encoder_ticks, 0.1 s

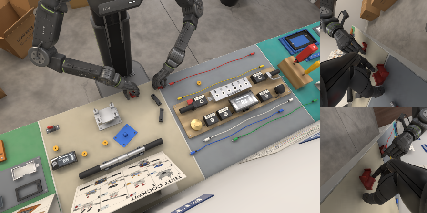R joints 12 40 -54 111 34 -39 -45, 403 -68 13, 50 -1 -87, 2 100 0, 27, tips 13 12 104, 13 66 105, 5 37 63, -8 34 55, -17 33 50. L joints 12 42 -49 108 55 -40 -70, 409 89 13, 49 -7 -87, 14 99 0, 26, tips 13 -12 104, 13 -66 105, 5 -37 63, -8 -34 55, -18 -33 50. Torso joints 803. Base. Camera 862 -229 1015, -32 25 -92, 43 90 9
2187,2497,1438,3310,2433,1605,1532,27,13,12,104,13,66,105,5,37,63,-8,34,55,-17,33,50,2189,2521,1490,3271,2675,1592,1250,26,13,-12,104,13,-66,105,5,-37,63,-8,-34,55,-18,-33,50,803,0,0,2048

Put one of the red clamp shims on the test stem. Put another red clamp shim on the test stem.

2186,2497,1438,3310,2432,1605,1533,23,13,17,104,13,62,105,5,37,62,-8,34,55,-18,33,50,2189,2521,1490,3271,2674,1592,1251,23,13,-17,104,13,-62,105,5,-37,62,-9,-34,56,-18,-32,50,803,0,0,2048
